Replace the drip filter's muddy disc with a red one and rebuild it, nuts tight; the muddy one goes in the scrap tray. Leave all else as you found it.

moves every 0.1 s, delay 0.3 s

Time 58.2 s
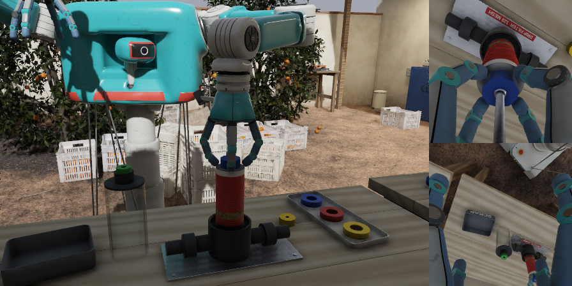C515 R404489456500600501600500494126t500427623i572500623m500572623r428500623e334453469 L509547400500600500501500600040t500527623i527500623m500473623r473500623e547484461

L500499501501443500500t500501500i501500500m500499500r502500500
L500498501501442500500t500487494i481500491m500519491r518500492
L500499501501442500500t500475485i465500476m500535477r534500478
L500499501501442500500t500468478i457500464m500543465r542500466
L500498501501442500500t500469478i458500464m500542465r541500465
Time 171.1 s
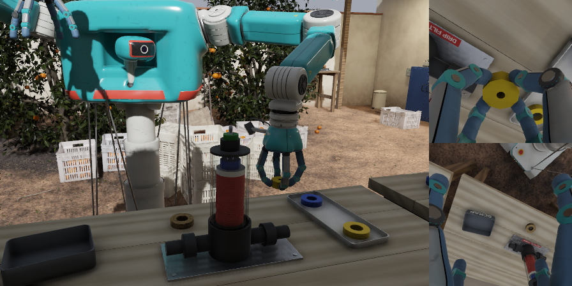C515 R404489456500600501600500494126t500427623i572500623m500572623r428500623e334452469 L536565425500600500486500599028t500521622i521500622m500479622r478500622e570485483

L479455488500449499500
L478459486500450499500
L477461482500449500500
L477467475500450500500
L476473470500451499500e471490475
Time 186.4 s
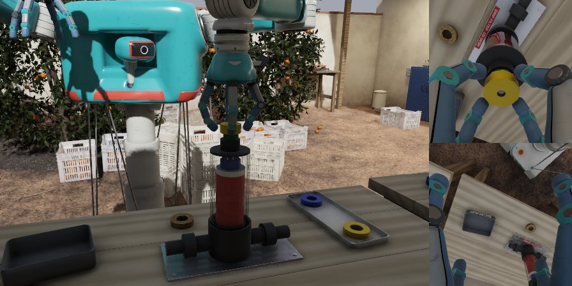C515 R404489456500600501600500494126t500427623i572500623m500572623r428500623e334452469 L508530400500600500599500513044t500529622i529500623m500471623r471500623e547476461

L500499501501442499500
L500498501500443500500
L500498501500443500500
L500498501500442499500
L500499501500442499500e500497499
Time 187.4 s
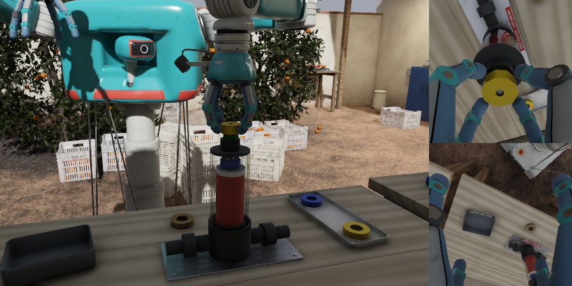C515 R404489456500600501600500494126t500427623i572500623m500572623r428500623e334452469 L508531400500600500431500573044t500529622i529500623m500471623r471500623e547475461

L500498501500442500500
Re500501500 L500499501500443500500e500498500
L500499501500446499500
L500498501500466499500
hold
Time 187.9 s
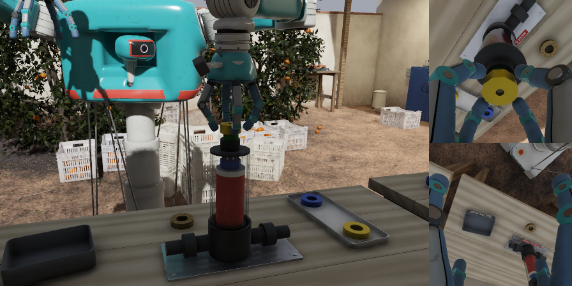C515 R404489456500600501600500494126t500427623i572500623m500572623r428500623e334452469 L508530400500600500401500483044t500529622i529500623m500471623r471500623e547475461

hold
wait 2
L500499501
L500500501
hold
hold
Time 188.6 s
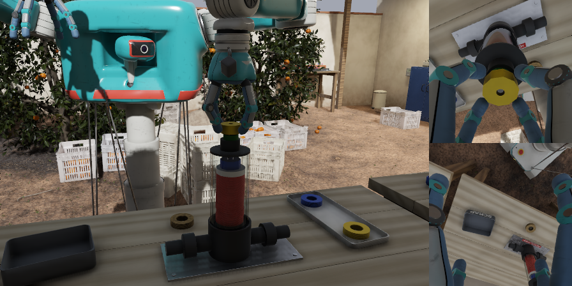C515 R404489456500600501600500494126t500427623i572500623m500572623r428500623e334452469 L508530400500600500423500436044t500529622i529500623m500471623r471500623e547474461

hold
L500498501500502500500t500493500i495500500m500507500r504500500
L500498501500504500500t500491500m500509500
L500498500500507500500t500496500m500504500r504500500
L500499500500513500500t500501500i495500500m500504500r504500500
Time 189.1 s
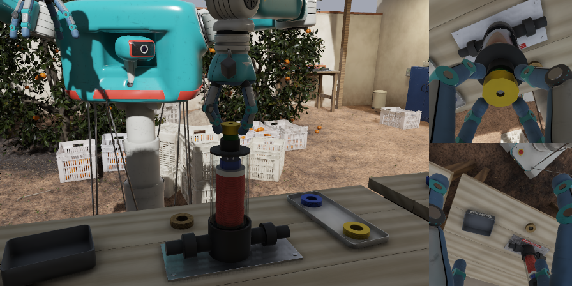C515 R404489456500600501600500494126t500427623i572500623m500572623r428500623e334452469 L508531400500600500422500437044t500528622i529500623m500471623r471500623e547475461

L500499501500531501500t500502500i495500500m500499500r504500500
L500499502500548501500i495500500r504500500
L500498501499556501500t500494498i492500497m500509497r508500497e502500500
L499498501499558501500t500481491i474500485m500527485r525500486
L499498501499558501500t500479490i470500482m500530483r528500483
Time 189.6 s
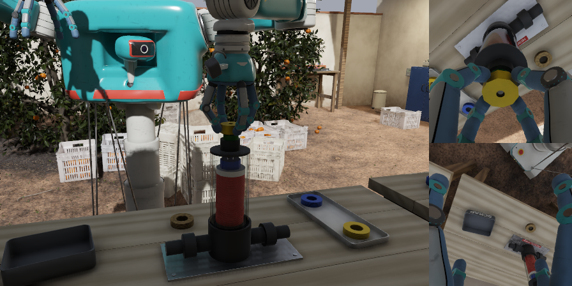C515 R404489456500600501600500494126t500427623i572500623m500572623r428500623e334452469 L509531400500600500405500469036t500525623i523500623m500476623r477500623e547475461

L499498501500558501500t500478488i468500479m500531480r531500480e500500500
L499498501500559500500t500478487i466500478m500532479r532500479
L499497501499559500500
L500497501499557501500t500476486i465500476m500534477r534500477
L500497501500557501500t500474483i462500471m500537472r537500472e500499500
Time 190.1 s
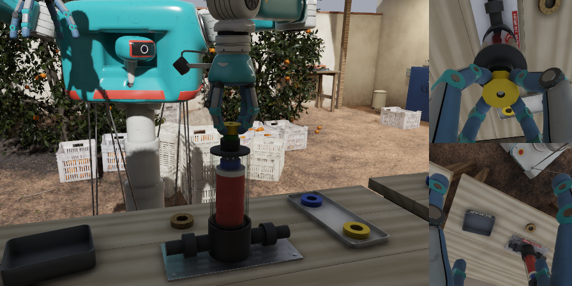C515 R404489456500600501600500494126t500427623i572500623m500572623r428500623e334452469 L509531400500600500422500562030t500522622i522500623m500479622r479500622e547476461

L500497501500559501500
L500497502500558501500r537500473
L500497502499558501500
L500497501499558500500e501498501
L500497501500557500500
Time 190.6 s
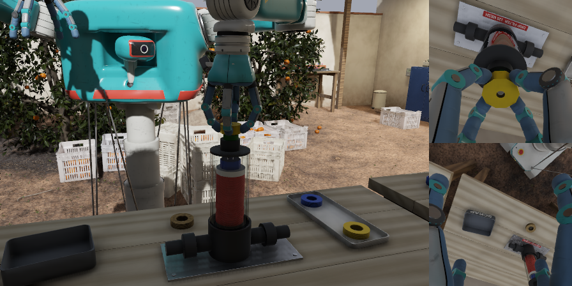C515 R404489456500600501600500494126t500427623i572500623m500572623r428500623e334452469 L508531400500600500532500595029t500521622i521500622m500479622r479500622e547476461

L500497501500558501500
L500497501500559501500
L500497502499558501500e500497499
L500497501499557501500
L500497501500558500500
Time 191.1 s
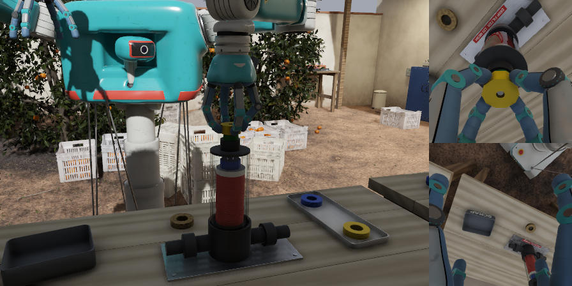C515 R404489456500600501600500494126t500427623i572500623m500572623r428500623e334452469 L508531400500600500599500515029t500521621i521500622m500479622r479500622e547477461

L500497501500558500500t500479488i467500478m500532479r531500480
L500497501500559501500
L500497501499559501500e501498500
L500497501499558501500t500478488
L500497501500558501500t500477487i465500476m500534477r533500478
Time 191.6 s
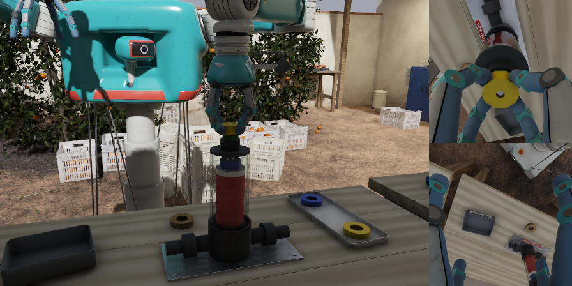C515 R404489456500600501600500494126t500427623i572500623m500572623r428500623e334452469 L508531400500600500558500419029t500521621i522500622m500479622r479500622e547477461

L500497501500554501500t500475485i463500473m500536474r535500475
L500497501500534500500t500474484i462500471m500538472r537500473
L500497501500512500500
hold
Lt500476486i464500475m500535475r534500477
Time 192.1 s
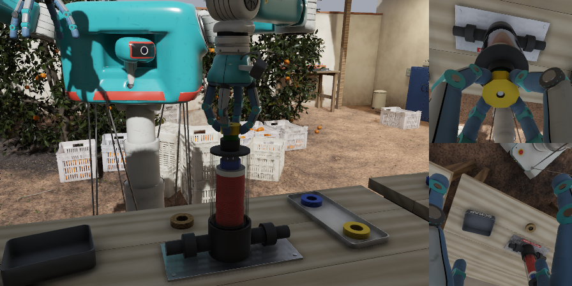C515 R404489456500600501600500494126t500427623i572500623m500572623r428500623e334452469 L508531400500600500460500408029t500521622i521500622m500479622r479500622e547478461

Lt500478488i467500478m500532479r531500480
hold
hold
L500496501
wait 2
L500496501500498500500t500488495i481500491m500518491r518500492
L500496501500496500500t500501500i499500500m500501500r501500500
L500496501500492500500t500501500i501500500m500499500r499500500
L500497501500485500500t500502500i502500500m500498500r498500500
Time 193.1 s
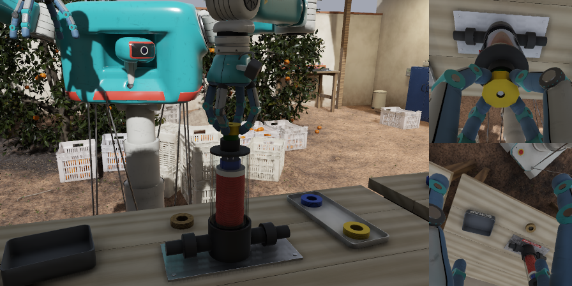C515 R404489456500600501600500494126t500427623i572500623m500572623r428500623e334452469 L508531400500600500456500410029t500522622i521500622m500479622r479500622e547478461

L500497501500468500500t500503499i503500499m500497499r497500499e501496501
L500499501500451499500i503500499r497500499
L500499501501444499500t500503500i503500500m500498500
L500500502501442499500t500501500i504500500m500497500r498500500
L500499501500442499500t500502501m500497501r497500501e500498500
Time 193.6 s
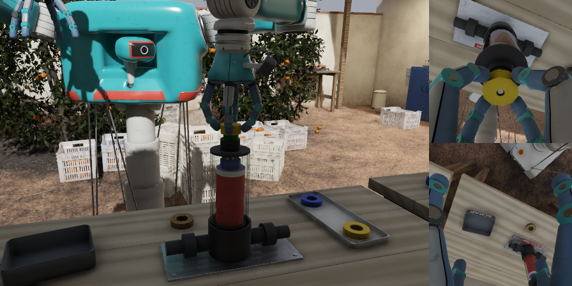C515 R404489456500600500600500494126t500427623i572500623m500572623r428500623e334452469 L508530400500600500494500400037t500525622i525500623m500475622r475500622e547477461

L500499501500443500500t500502501
L500498501500442500500m500498500
L500499502501442499500t500502501i501500501r498500501
L500499501501442499500m500498500e499497499
L500499501500443499500
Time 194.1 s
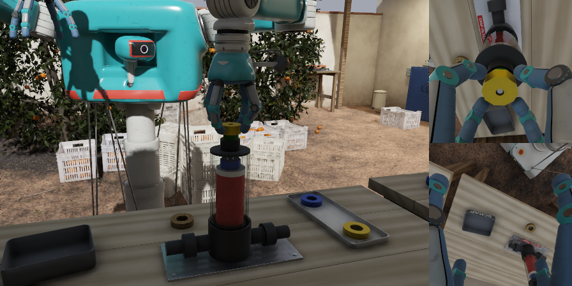C515 R404489456500600501600500494126t500427623i572500623m500572623r428500623e334452469 L508531400500600500586500449043t500528622i529500623m500472623r472500623e547476461

L500498501500443499500
L500498501500442500500
L500498501500442500500
L500498501500442499500
L500499501501442499500e500496500
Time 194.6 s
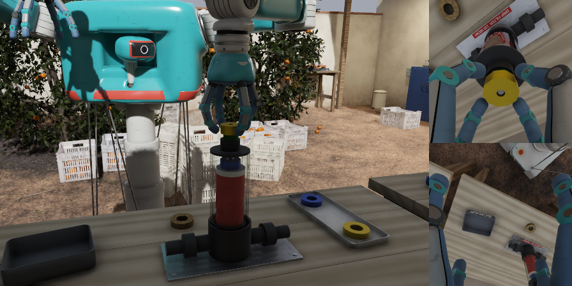C515 R404489456500600501600500494126t500427623i572500623m500572623r428500623e334452469 L508531400500600500585500553046t500530623i530500624m500470623r470500623e547476461

L500499501501443500500
L501498501500443499500
L500498501500442499500
L500498501500443499500
L500499501500442499500e500499499
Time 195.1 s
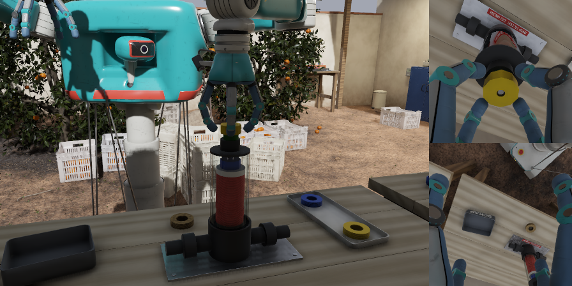C515 R404489456500600501600500494126t500427623i572500623m500572623r428500623e334452469 L508531400500600500491500600046t500530623i530500624m500470623r470500623e547475461

L500499501500442500500
L500498501500442500500
L500498501500443499500e501498500
L500498501500443499500
L499498501500442499500
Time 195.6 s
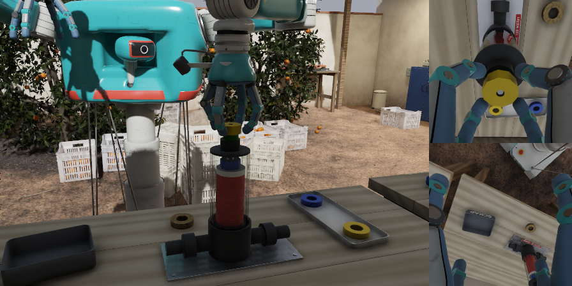C515 R404489456500600501600500494126t500427623i572500623m500572623r428500623e334452469 L508531400500600500407500537046t500530623i530500624m500470623r470500623e547475461

Re500501500 L500499501500446500500e500498500
L500499501500466500500
hold
hold
L500498501500500500500
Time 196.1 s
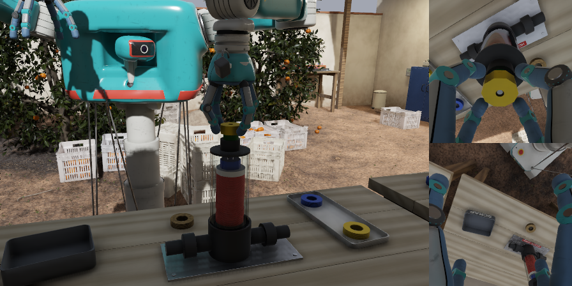C515 R404489456500600501600500494126t500427623i572500623m500572623r428500623e334452469 L508531400500600500417500445046t500530623i530500624m500470623r470500623e547475461

hold
Lt500496500i495500500m500503501r505500500
L501499501500502500500t500495500i494500500m500510501r506500500
L501499500500505500500t500495500i494500500m500510500
L501500500500507500500t500495500i494500500m500506500r506500500
L500500501500513500500t500495500i495500500m500502499r505500500
L500499501500531500500t500494498i491500497m500511496r509500497
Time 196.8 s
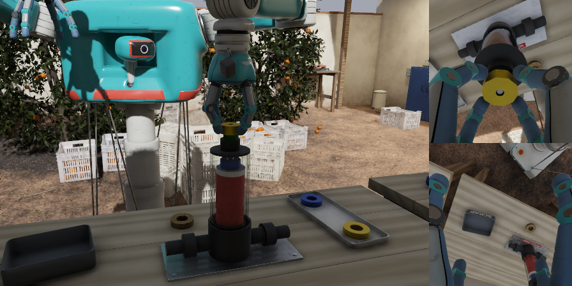C515 R404489456500600501600500494126t500427623i572500623m500572623r428500623e334452469 L508531400500600500421500438038t500526623i526500624m500474624r474500623e547474461

L500499501499549501500t500482490i473500484m500529483r527500484
L500499501499556501500t500472482i461500470m500541469r539500470e502501501
L500498501499558501500t500475484i464500474m500538473r536500474
L500498501500558500500t500475484i464500474r536500474
L500497501500558500500t500474483i463500472m500539471r537500472e500499500
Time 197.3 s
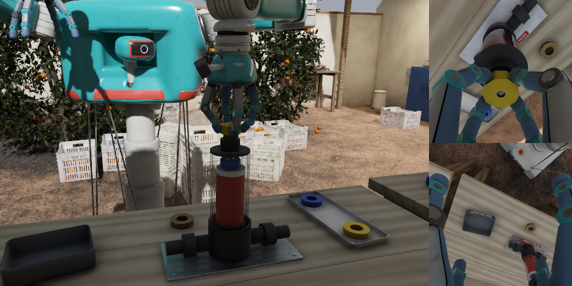C515 R404489456500600501600500494126t500427623i572500623m500572623r428500623e334452469 L509531400500600500402500480031t500522623i522500623m500478623r478500623e547475461

L500497501500558501500t500473482i461500470m500540469r538500470
L501497501500558501500t500472481i461500468m500541467r539500469
L501497501499558501500
L501497501499557501500t500471481i460500468r540500469e501498500
L501497501500558501500
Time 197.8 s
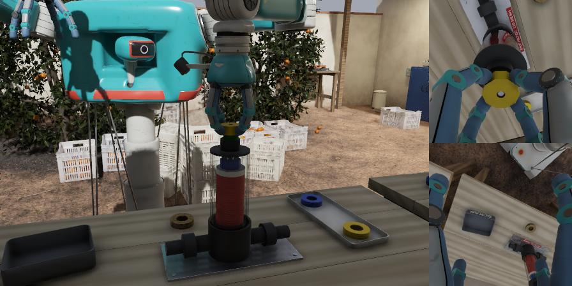C515 R404489456500600501600500494126t500427623i572500623m500572623r428500623e334452469 L508531400500600500447500585029t500521622i521500622m500479622r479500622e547476461

L501497501500558501500i460500467m500541466r540500468
L501497501500558501500
L501497501500558500500e499498499
L501497501499558500500
L501497501499558501500
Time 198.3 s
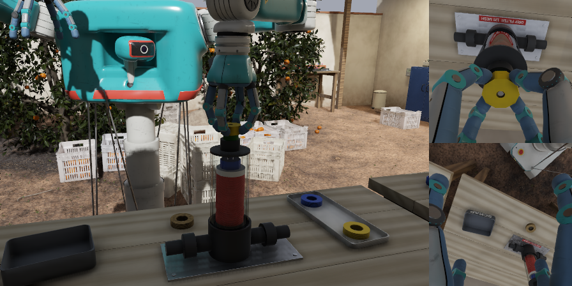C515 R404489456500600501600500494126t500427623i572500623m500572623r428500623e334452469 L508532400500600500542500591029t500521622i521500622m500479622r479500622e547476461

L501497501500558501500
L501497501500558500500
L501497501500558500500e499497499
L501497501500558501500
L501497501500558501500
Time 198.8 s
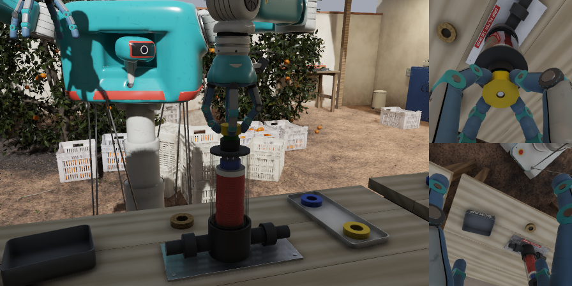C515 R404489456500600501600500494126t500427623i572500623m500572623r428500623e334452469 L508532400500600500600500493029t500521622i521500622m500479622r479500622e547477462

L501497501499558501500
L500497501499558500500
L500497500500558500500e498498499
L500497500500558501500
L500497501499553501500
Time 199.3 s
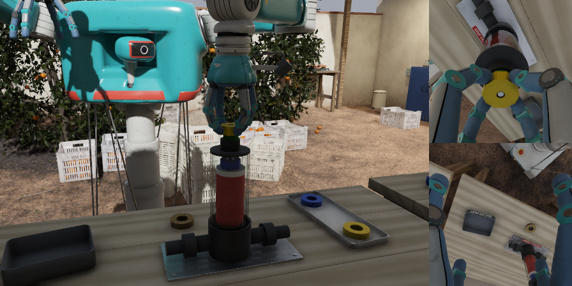C515 R404489456500600501600500494126t500427623i572500623m500572623r428500623e334452469 L508532400500600500538500408029t500521622i521500622m500479622r479500622e547477462

L500497501499533500500
L500497501500512500500
hold
hold
L500497501500498500500t500477487i467499478m500534478r533499479
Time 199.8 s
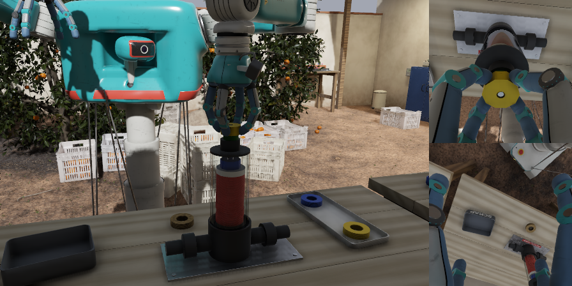C515 R404489456500600501600500494126t500427623i572500623m500572623r428500623e334452469 L509532400500600500458500409029t500521622i521500622m500479622r479500622e547478461

L500497501500495500500t500492497i487500495m500513495r513500495
L500497501500491500500t500501500i501500500m500499500r499500500
L500498501500485500500t500502500i502500500m500498500r498500500
L500498501500468500500t500503499i503500499m500497499r497500499e501497501
L500498501500451499500t500503499i503500499m500497499r497500499
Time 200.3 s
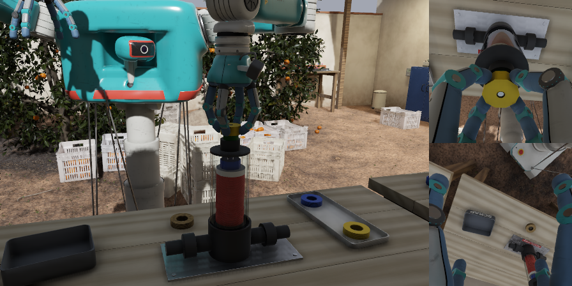C515 R404489456500600501600500494126t500427623i572500623m500572623r428500623e334452469 L509532400500600500461500408031t500522622i521500623m500478623r478500623e547478461

L500499501501444499500t500503500i503500500
L500499501501443500500t500501500
L500499501500442499500i503500501m500497501r498500501e501497501
L500499501500442499500t500501501
L500498501500442499500t500502501r498500501
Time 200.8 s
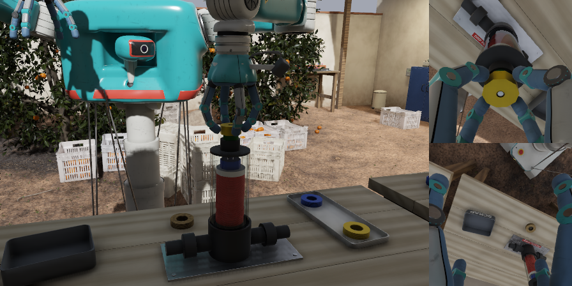C515 R404489456500600501600500494126t500427623i572500623m500572623r428500623e334452469 L509531400500600500537500407039t500527622i526500622m500474622r474500622e547477461

L500498501501443500500i502500500
L500499502501443500500m500499500
L500499502500442499500e500497499
L500499501500442499500
L500498501500442499500
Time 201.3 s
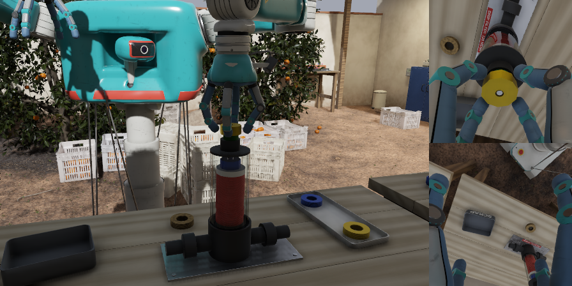C515 R404489456500600501600500494126t500427623i572500623m500572623r428500623e334452469 L509531400500600500600501490043t500528623i528500623m500472623r472500623e547477461

L500498501500442499500
L500498501500442500500
L500499501500442500500e500497499
L501499501501442499500
L501498500500443499500
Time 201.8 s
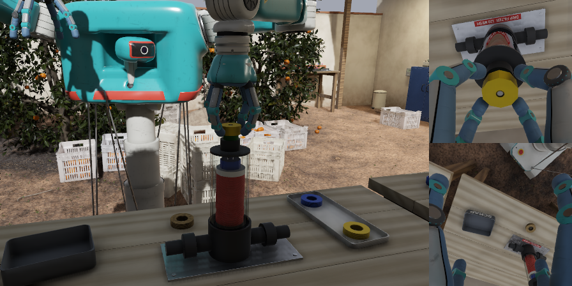C515 R404489456500600501600500494126t500427623i572500623m500572623r428500623e334452469 L508531400500600500554500584044t500528623i529500623m500471623r472500623e547476461

L500498501500443500500
L500498501500442500500
L500498501500442499500e500497499
L500499501500442499500
L500498501500442499500
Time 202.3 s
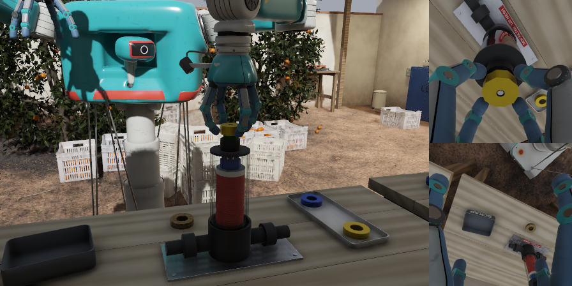C515 R404489456500600501600500494126t500427623i572500623m500572623r428500623e334452469 L509531400500600500449500586044t500528623i529500623m500471623r472500623e547476461

L500499501500443500500
L500499501500442500500e501499500
L500499501500442499500
L500498501500446499500
L500498501500467500500
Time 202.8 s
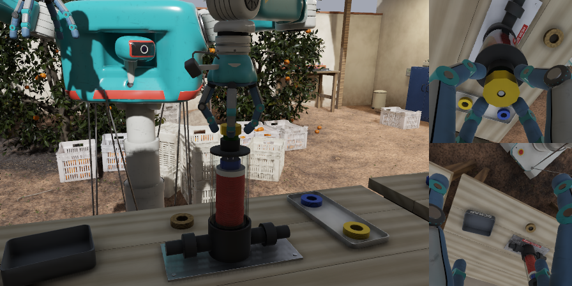C515 R404489456500600501600500494126t500427623i572500623m500572623r428500623e334452469 L509532400500600500400500494044t500528623i529500623m500471623r472500623e547476461

L500498501500488500500
hold
hold
hold
hold
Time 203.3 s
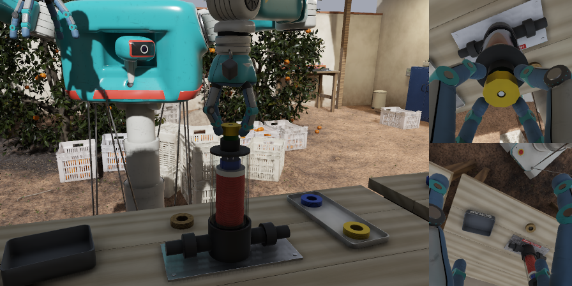C515 R404489456500600501600500494126t500427623i572500623m500572623r428500623e334452469 L509531400500600500423500436044t500528623i529500623m500471623r472500623e547475461

L500499501
L500500501
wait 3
L500498501500502500500t500492500i492500500m500509500r508500500
L500498502500504500500t500494500i494500499m500506499r506500499
L500497502500507500500t500486494i479500491m500522491r521500491
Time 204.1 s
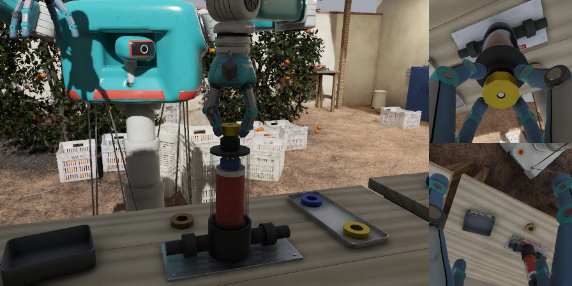C515 R404489456500600501600500494126t500427623i572500623m500572623r428500623e334452469 L509532400500600500423500436044t500528623i529500623m500471623r472500623e547476461

L500497501500514500500t500501500i495500500m500505500r505500500
L500498501500531501500t500492497i490500496m500511496r511500496e500498499
L500497501500548501500t500479490i473500485m500528484r528500484
L500498501499556501500t500468478i459500467m500541466r541500466
L500498501499558501500t500467476i458500464m500542463r542500463
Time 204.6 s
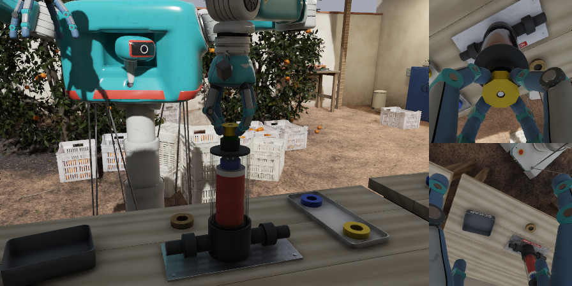C515 R404489456500600501600500494126t500427623i572500623m500572623r428500623e334452469 L509532400500600500416500446032t500523622i523500622m500478622r478500622e547476461

L500497501499558501500t500468477i459500465m500542464r541500464e500499499
L500497501500558500500i459500466m500541465r541500465
L500497501500558500500t500469478
L500497501500558501500
L500496501499558501500e501498500
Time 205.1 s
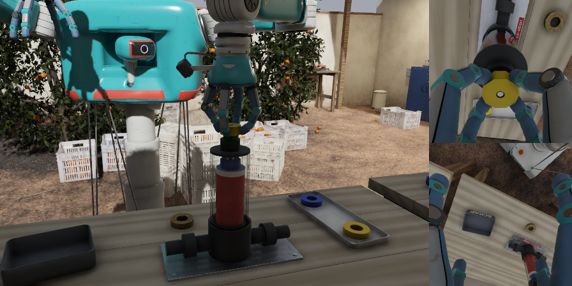C515 R404489456500600501600500494126t500427623i572500623m500572623r428500623e334452469 L509532400500600500410500543029t500521622i521500622m500479622r479500622e547476462

L500496501499558501500e500497500
L500496501500558501500e500498500
L500496501500559501500
L500496501500558501500
L500496502500558501500
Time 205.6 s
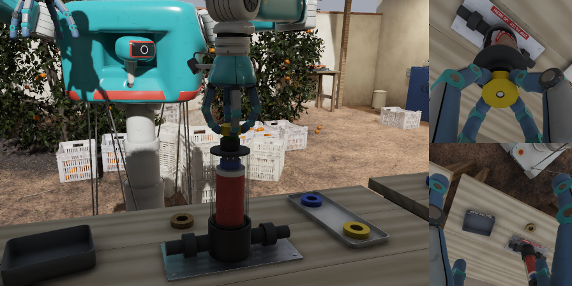C515 R404489456500600501600500494126t500427623i572500623m500572623r428500623e334452469 L509532400500600500498500600029t500521622i522500622m500479622r479500622e547476462

L500496502499558501500
L500496502499558501500e500497499
L500496502500558501500
L500496502500558500500
L500496502499558501500
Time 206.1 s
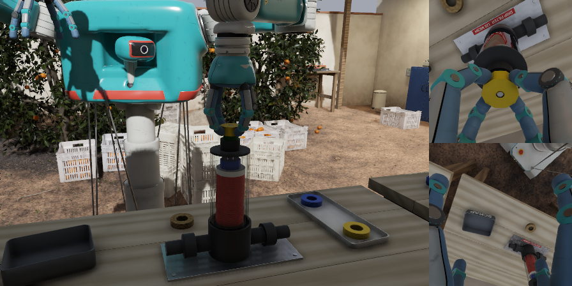C515 R404489456500600501600500494126t500427623i572500623m500572623r428500623e334452469 L508532400500600500589500546029t500521622i522500622m500479622r479500622e547477461

L501496502500559501500
L501496501500558500500e500498501
L501496501500559500500e500497501
L501496501500559501500e499498499
L501496501500559501500
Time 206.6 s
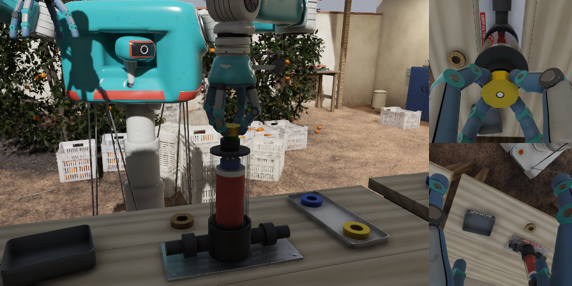C515 R404489456500600501600500494126t500427623i572500623m500572623r428500623e334452469 L508532400500600500587500451029t500521622i521500622m500479622r479500622e547477461

L501496501499560501500
L500496502499557501500
L501496503499537500500t500471480m500543464
L499497502500516500500i461500468m500543463
Li464500470r545500464
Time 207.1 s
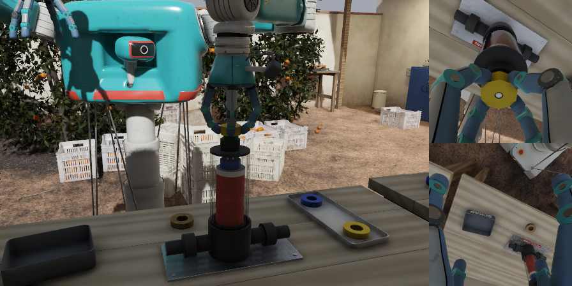C515 R404489456500600501600500494126t500427623i572500623m500572623r428500623e334452469 L508532400500600500488500401029t500520621i521500622m500477622r479500622e547477461

hold
Lt500477486i471500479m500536475r538500475
L497496504t500492496i489500494m500514494r515500494
Lt500501500i501500500m500499500r500500501
L497495503t500502500i502500500m500498500r499500500
L497494503t500502500i502500500m500497500r498500500
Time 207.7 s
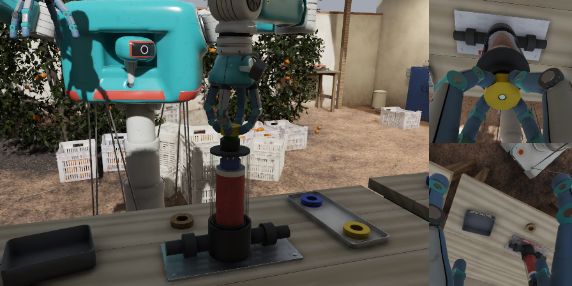C515 R404489456500600501600500494126t500427623i572500623m500572623r428500623e334452469 L509532399500600500460500409029t500520621i517500621m500478622r475500623e547478461

L498486502t500502499i502500499m500496499r496500499
L499478502t500513500i514500500m500487500r488500499
L500476502t500518501i521500501m500483501r485500500
L501479501t500515501i518500501e499488500
L501487501t500508501i511500501
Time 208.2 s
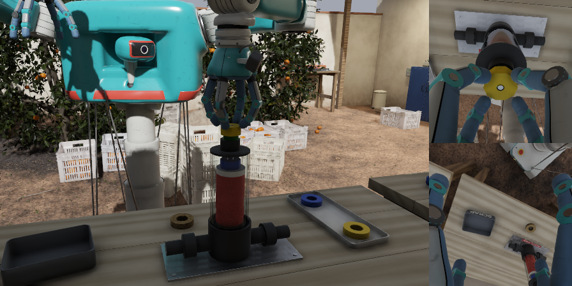C515 R404489456500600501600500494126t500427623i572500623m500572623r428500623e334452469 L508527400500600500457500410037t500525622i522500621m500474622r472500623e547476461

hold
hold
hold
B500500499
B500500492
B500500477
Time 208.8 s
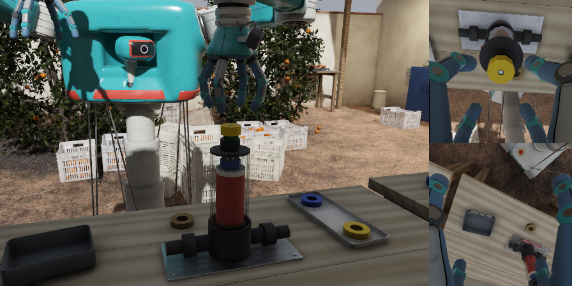C515 R404489456500600501600500494126t500427623i572500623m500572623r428500623e334452469 L509521400500600500456500410070t500542623i541500623m500459623r459500623e547472462

L499498500500501500500 B500500460
R499498502 B500498447
R498499501 L498499500 B500497440
B500495435
L500499500 B500493434
